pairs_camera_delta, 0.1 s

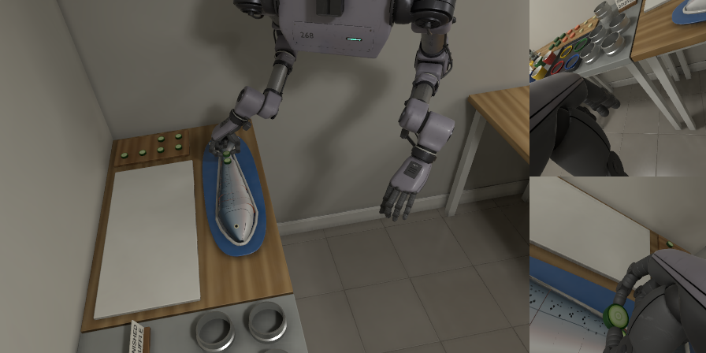R -133 -73 1460, 10 79 60, -99 6 8, 13, tips 15 26 108, 22 63 109, 5 44 68, -12 41 61, -27 39 55. L 371 67 1178, 8 73 68, 72 -51 46, 96, tips 15 12 123, 26 -105 124, 5 -106 125, -16 -106 122, -40 -102 103. Base. Camera 1027, -8 -73 -68

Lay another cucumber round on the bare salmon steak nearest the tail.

R: position x=+0 y=+6 z=+6 rotation rx=+0.0 ry=+0.1 rz=+0.0 grip=-2 thumb thumb_x=+1 thumb_y=+1 thumb_z=-1 index index_x=+0 index_y=-2 index_z=-1 middle middle_x=+0 middle_y=+0 middle_z=+0 ring ring_x=+0 ring_y=+0 ring_z=+1 little little_x=+0 little_y=+0 little_z=+0 | L: position x=+0 y=+0 z=+0 | base forward=+0 left=+0 turn_left=+0.0
